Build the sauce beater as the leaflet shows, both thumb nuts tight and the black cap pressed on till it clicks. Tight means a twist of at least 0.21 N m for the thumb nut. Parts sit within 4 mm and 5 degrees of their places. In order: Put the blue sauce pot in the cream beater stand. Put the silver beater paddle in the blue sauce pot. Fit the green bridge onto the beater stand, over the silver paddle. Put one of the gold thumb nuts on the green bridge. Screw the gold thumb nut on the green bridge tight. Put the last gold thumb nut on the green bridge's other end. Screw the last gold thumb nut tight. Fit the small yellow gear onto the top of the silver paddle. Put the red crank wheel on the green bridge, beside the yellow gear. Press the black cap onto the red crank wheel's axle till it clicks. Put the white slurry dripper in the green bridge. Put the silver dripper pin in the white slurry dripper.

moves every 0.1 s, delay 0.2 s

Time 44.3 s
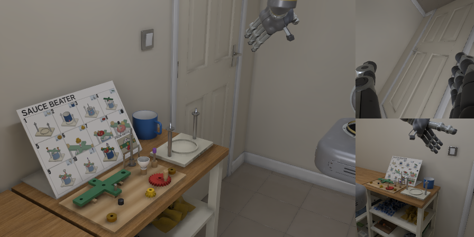C522 R592549596516550585410544491152t500408676i530590678m500590678r470590678e644477472

hold
Ri500503499r500503499
Ri500513494r500513494
Ri500520490r500520490
Ri500528483r500528483
Ri500522485r500522485
Ri500512491r500512491
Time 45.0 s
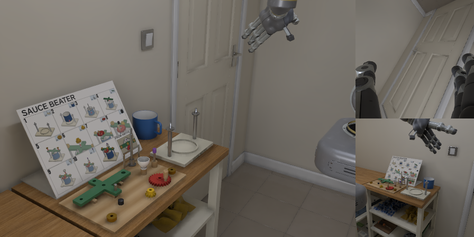C522 R592549596516550585410543491152t500408676i530610668m500590678r470610668e645477472

Ri500506495r500506495
Ri500503497r500503497
Rt500501500m500499500
R495503501t500509500i500502498m500491500r500502498
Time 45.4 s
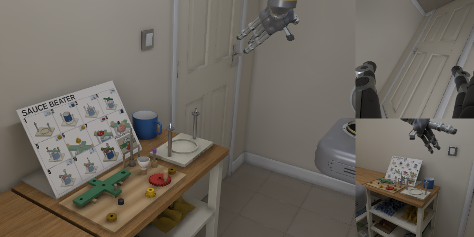C522 R592549596516550585410543491152t500407676i530622659m500590678r470622659e645477472

R486509501499501500500t500512500m500488500
R476514503498506500500t500511499m500489499
R469518504495511501500t500504501m500497501
R466520505493517503500t500512503i500500499m500480503r500500499
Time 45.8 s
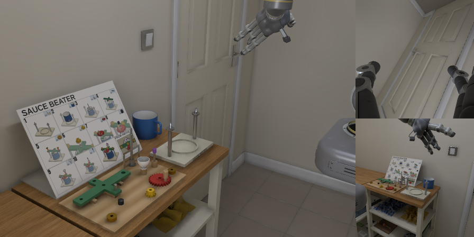C522 R588551596517551584410543493140t500417677i530622660m500580679r470622660e642476474

R468519505491522504500t500501500i500503497m500498500r500503497
R468519505489524504500
R467519506489526506500t500498499m500502499
R467520506490527507500t500497499m500504499
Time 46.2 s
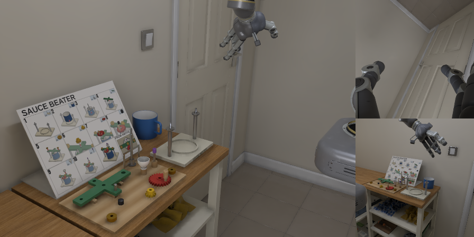C522 R572561598540563566410540517126t500423677i530620661m500571679r470620661e618480497

R467520506490528508500t500504500i500504497m500495500r500504497
R467520506491529510500t500501499m500503499
R468520506492529511500t500501499i500504496m500503499r500504496
R469519507493528511500i500502498r500502498
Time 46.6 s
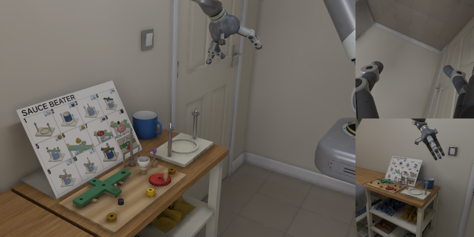C522 R557571599554577534420534550125t500423677i530623659m500571679r470623659e596495516

R469519507495528512500
R469520506496529513500
R470519506497529514500
R470519507499529514500
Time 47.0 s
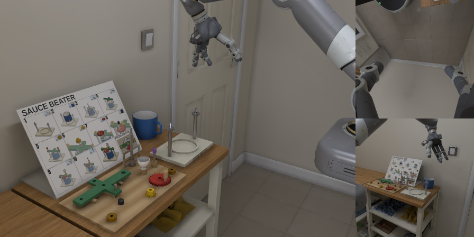C522 R542580600547588502443528577129t500422676i530625657m500575678r470625657e582515531

R471519506500529514500
R471519505501529514500
R470519505502529514500
R470519506504529514500
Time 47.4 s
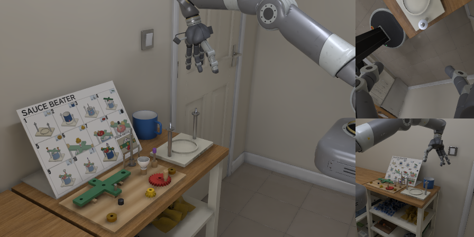C522 R529589601528595486473522594129t500422676i530625657m500575678r470625657e579527539

R470519505506529514500
R470519504507530514500
R469519503508530513500
R469519504510530512500
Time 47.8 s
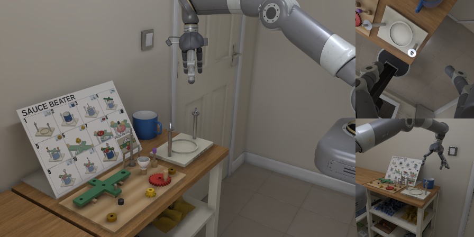C522 R514599602499599485518515597129t500422676i530625657m500575678r470625657e583526542

R468520503511530511500
R469520502512530510500
R469521502513529509500
R468521503514529508500
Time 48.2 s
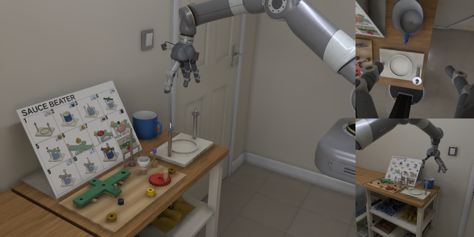C522 R499610603481598503558509581129t500422676i530625657m500575678r470625657e583519536

R468522502514530506500
R468523502515529504500
R467523504515528503500
R468523504514525502500
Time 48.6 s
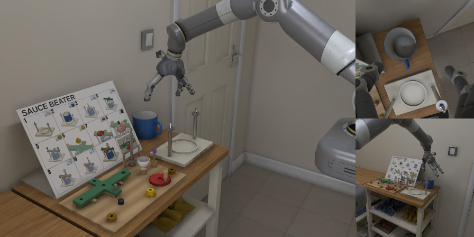C522 R485620604481593530587502549129t500422676i530625657m500575678r470625657e570522524

R471523505511518502500
R477521505507510501500
R486516506504505500500
R493511505
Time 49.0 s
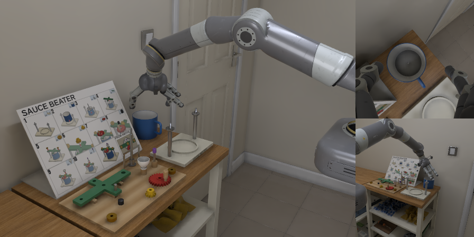C522 R473631606490588547597499523129t500422676i530625657m500575678r470625657e555542516

R497505502
R499501501501500501500
R500500501
hold
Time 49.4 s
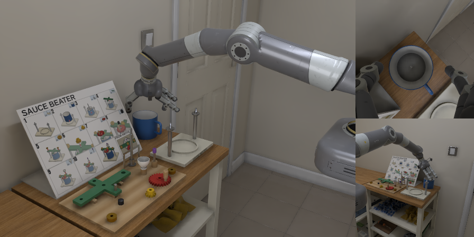C522 R470634607491587549598499521129t500422676i530625657m500575678r470625657e553547516

hold
R500506501
R500513502
R499518503
R499517504
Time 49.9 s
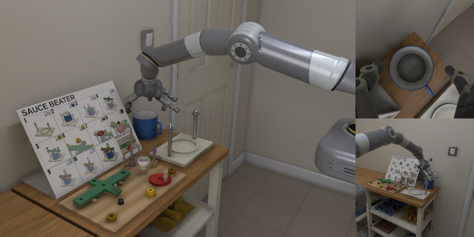C522 R470635607490587549598499521129t500422676i530625657m500575678r470625657e553548517

R500512504
R500508503t500506500m500495500
R500504502t500507500
R500503501m500495500
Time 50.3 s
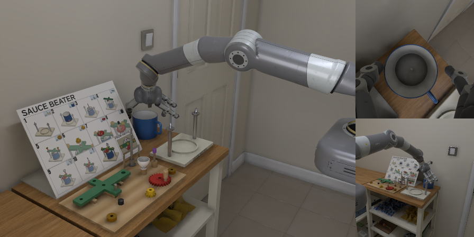C522 R470643609491587549598499521129t500423676i530625657m500575678r470625657e552554519

Rt500498500m500495500
Rm500494500
Rm500494500
Rm500494500
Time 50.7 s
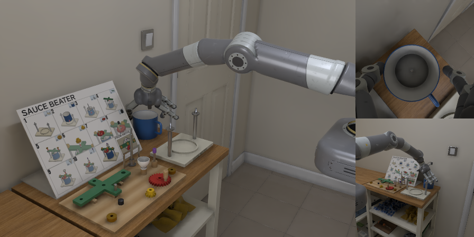C522 R470644609491587549598499521119t500426676i530625657m500567678r470625657e552555519

Rm500494500
Rm500494500
Rm500494500
Rm500494500
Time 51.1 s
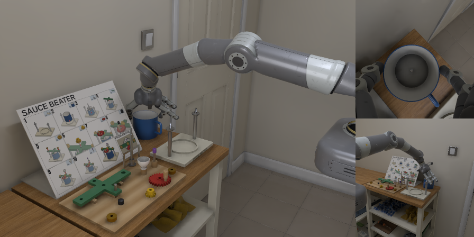C522 R470644609491587549598499521113t500424676i530625657m500560678r470625657e552555519

Rm500494500
Rt500505500m500497500
Rt500512501i500496503m500489500r500496503
Rt500519501i500493506m500479498r500493506
Rt500524501i500493506m500468496r500493506
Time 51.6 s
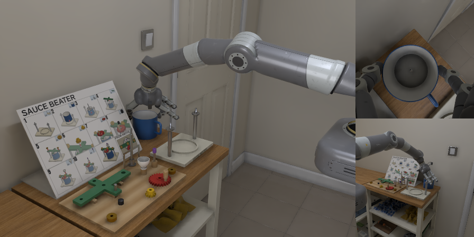C522 R470644609491587549598499521106t500426676i530625657m500555678r470625657e552555519

Ri500492506r500492506
R500498500t500525500i500492506m500465494r500492506
R500494500i500492506r500492506
R500490500i500492505r500492505
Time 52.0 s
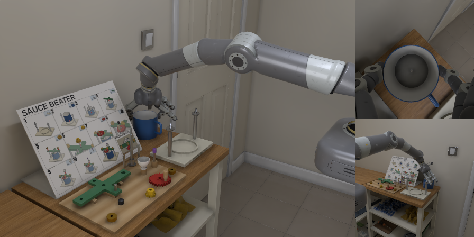C522 R470644609491587549598499521102t500429676i530617663m500554678r470617663e552555519

R501487498i500492505m500466495r500492505
R501485496i500492505r500492505
R501481494500499500500i500492505r500492505
R501483495i500493504r500493504
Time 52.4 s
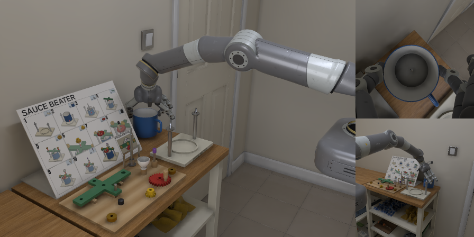C522 R470641609491587549598499521102t500430676i530607670m500554678r470607670e553552518

R501491497
R500498499
hold
hold
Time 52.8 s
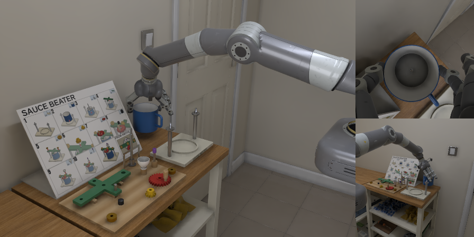C522 R471635607490587549598499522102t500430676i530599675m500555678r470599675e553547516

Ri500498500r500498500
R501498500
R501489497i500498501m500465494r500498501
R502477493
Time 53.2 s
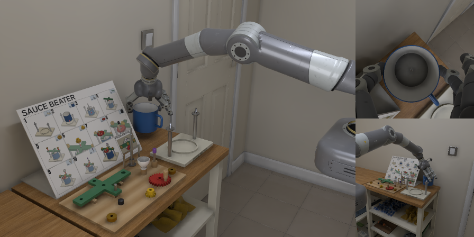C522 R470635607490586549598499522101t500431675i530597675m500555678r470597675e553547516

R505468489500499500500
R511466487500498500500
R520474482500498500500
R529485476
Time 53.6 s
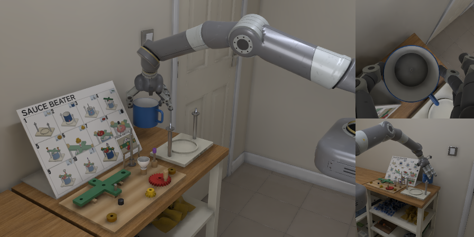C522 R472624604489586549597499523101t500430675i530596676m500555678r470596676e556534511

R535492471499499499500
R539494469499498499500
R541497468500498500500
R542500467500498500500
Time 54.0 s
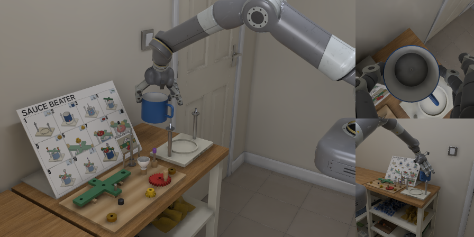C522 R485618593488586549597499526101t500430675i530596676m500555678r470596676e565515500

R540506468
R536514471499499499500
R529521477499499498500
R519526485500499498500
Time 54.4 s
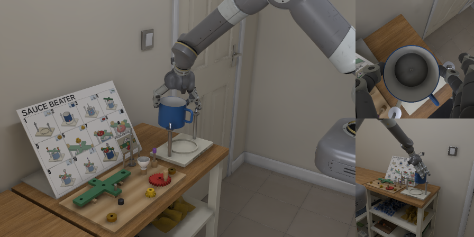C522 R504620579485586549596500529101t500430675i530596676m500555678r470596676e574502490

R509526492
R503520497
R501512500499500500500
R501505500
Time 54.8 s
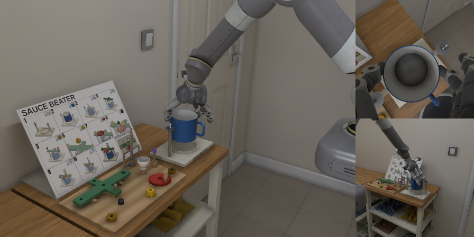C522 R511631574486586548595499531101t500430675i530596676m500555678r470596676e571505487

R501501500
R500500499
hold
hold
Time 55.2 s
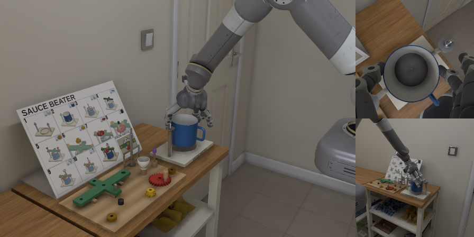C522 R511633574486587548595499531101t500430675i530596676m500555678r470596676e570505488

R500503500499501499500
R499506500498501498500
R497507500498501498500
R498506500498501498500e498504509
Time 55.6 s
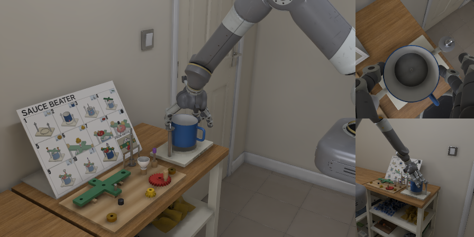C522 R511635574487587547595498530101t500430675i530596676m500555678r470596676e569506489

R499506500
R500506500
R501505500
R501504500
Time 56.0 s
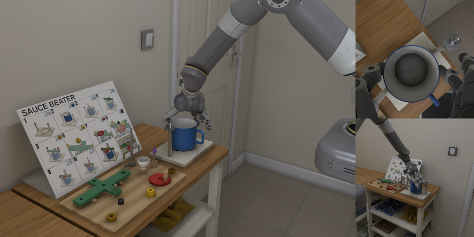C522 R510638574490589545596496529101t500430675i530596676m500555678r470596676e568508491

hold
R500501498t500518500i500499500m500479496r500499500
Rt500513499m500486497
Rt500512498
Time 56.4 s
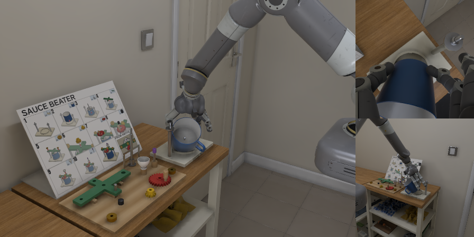C522 R511639575489588546596497529058t500448676i530596676m500530675r470596676e567509492

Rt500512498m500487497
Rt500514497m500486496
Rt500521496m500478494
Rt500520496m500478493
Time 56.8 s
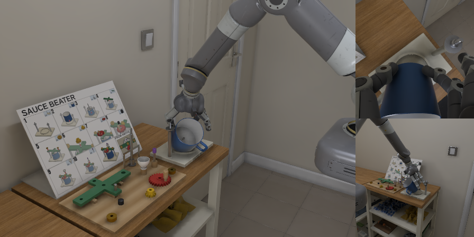C522 R510638575489588546596497529048t500454676i530595676m500525674r470595676e567509492

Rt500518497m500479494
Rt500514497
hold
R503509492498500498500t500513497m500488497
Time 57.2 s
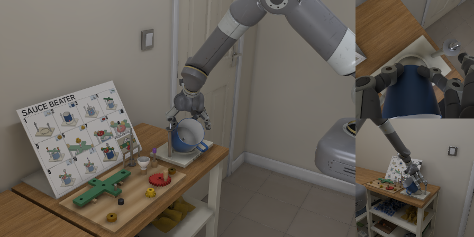C522 R510637576488588546596498528024t500467673i530595676m500514673r470595676e568508492

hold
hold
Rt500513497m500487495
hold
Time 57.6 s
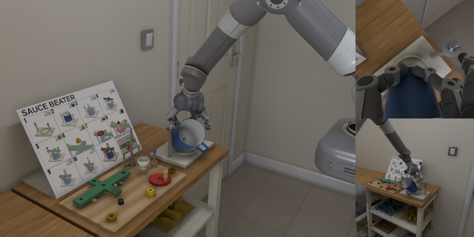C522 R510637576489588546596498528006t500475672i530595676m500504671r470595676e568508492

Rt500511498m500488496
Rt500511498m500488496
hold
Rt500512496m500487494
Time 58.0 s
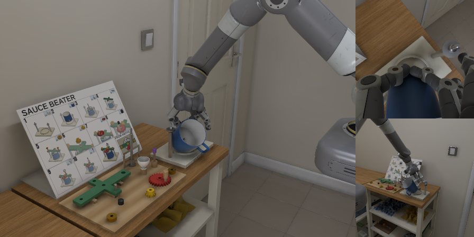C522 R510637576489588546596498528000t500479672i530595676m500499671r470595676e568508492

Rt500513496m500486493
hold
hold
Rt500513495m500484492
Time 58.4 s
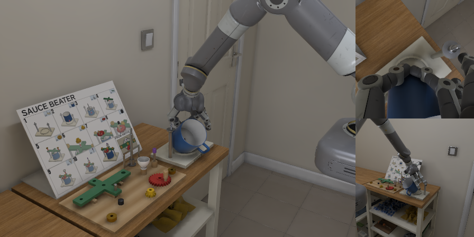C522 R510637575489588546596498528000t500481673i530595676m500499672r470595676e568509492

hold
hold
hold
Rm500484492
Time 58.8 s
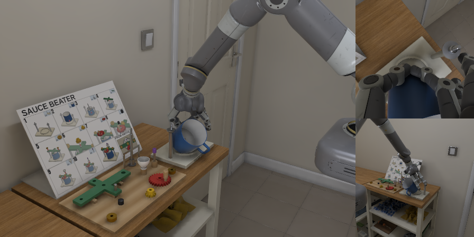C522 R510638575489588546596498528000t500481673i530595676m500499672r470595676e568509492

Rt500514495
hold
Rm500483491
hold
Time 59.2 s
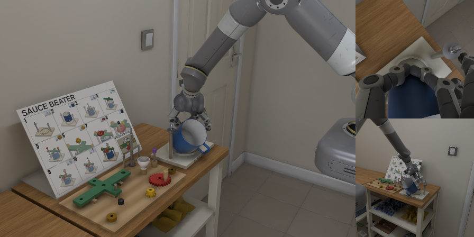C522 R510638575489588545596498528000t500481674i530595676m500499673r470595676e568509492

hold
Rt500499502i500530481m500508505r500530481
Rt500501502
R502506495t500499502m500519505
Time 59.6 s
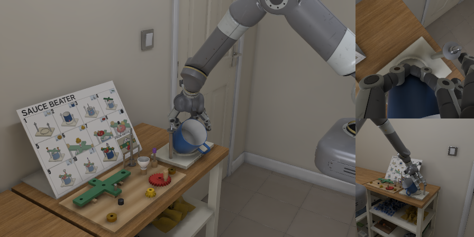C522 R510638575489588545596497528000t500481674i530596676m500499673r470596676e568509492

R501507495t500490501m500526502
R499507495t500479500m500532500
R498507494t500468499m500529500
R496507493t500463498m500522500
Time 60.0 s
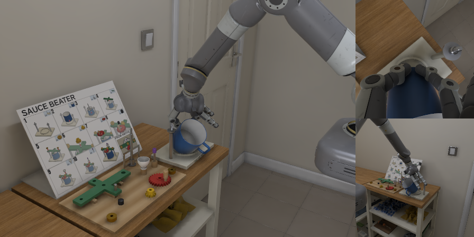C522 R510639575489588545596497528019t500478676i530623658m500520678r470623658e567509492

R496507494t500468497m500512500
R497504497t500478497
Rt500500501
Rt500510502i500500499m500491499
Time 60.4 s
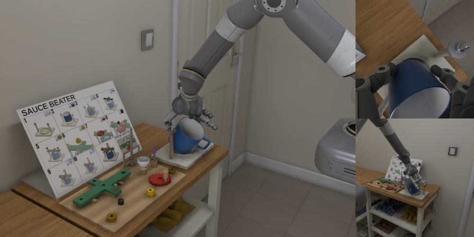C522 R508641573490589545596497528082t500441674i530623658m500546678r470624658e566511492

Rt500521501i500497502m500478496r500497502
Rt500525499i500493505m500465492r500493506
R500501500t500523499i500493506m500464492r500490508
R500502498t500520498i500495504m500473494r500492506
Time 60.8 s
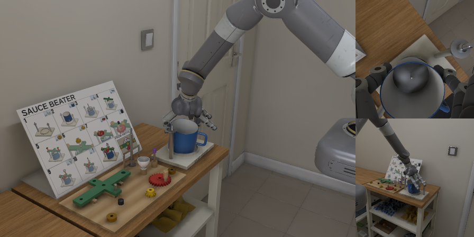C522 R508641573490589545596497528083t500442675i530620661m500548678r470623659e566511492

Ri500496503m500486498r500493505
Rt500509499m500493500r500494504
Rt500505500i500497502m500497501r500495503
Rt500501500m500498500r500496503
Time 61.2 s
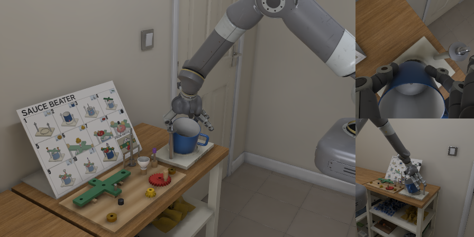C522 R508640574489589545596497528053t500455675i530611668m500531676r470611668e566511492

Ri500501499m500499500
Rt500499500i500503497m500499500r500501499
Ri500504497m500499500r500507495
Rt500498501i500502498m500499500r500510493
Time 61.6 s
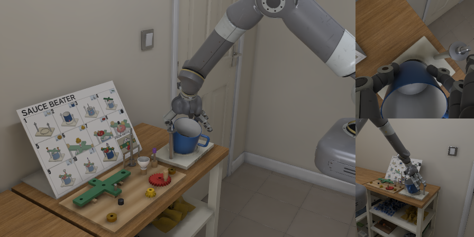C522 R508640574489589545596497528057t500456675i530609670m500536678r470607671e566511492

R499502497500500500500i500502498r500506495
Ri500504497m500498500r500505496
Ri500506496r500504496
Rt500497500i500512491m500508500r500511491
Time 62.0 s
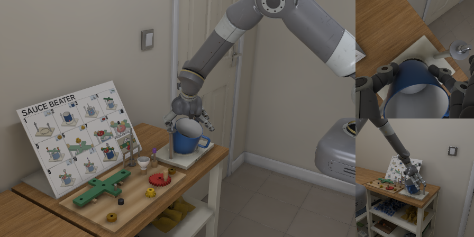C522 R508641574490589545596497529061t500455676i530611667m500539678r470614666e566511492

R500501498i500510492m500509499
Rm500508499r500506495
Rm500505499
hold
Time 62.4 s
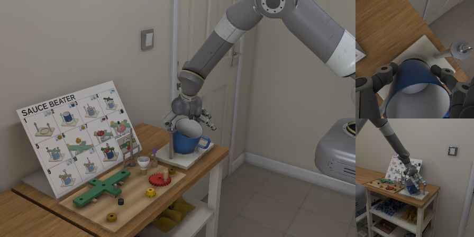C522 R508641573490589545596496529070t500453676i530622659m500546678r470623658e566511492

Rm500500499
Rt500490500m500508500
Rt500478500m500519500
Rt500470499m500529499
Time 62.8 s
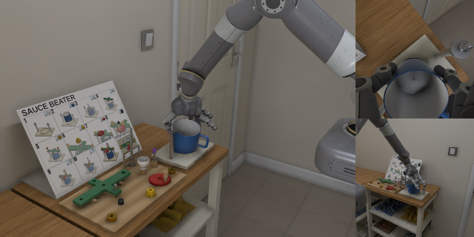C522 R508641573490589545596497529076t500451676i530625657m500551677r470624657e566511492

Rt500469496m500529497
Rt500484498m500511499
Rt500497500m500498501
Rt500504502m500492502
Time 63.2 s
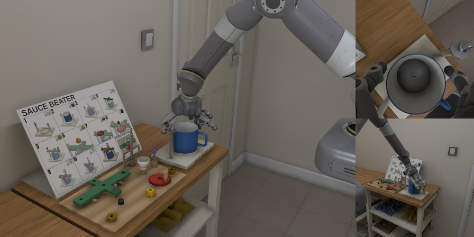C522 R508641573490589545596497529130t500425676i530625657m500578677r470625657e566511492

hold
Rt500502501
hold
hold
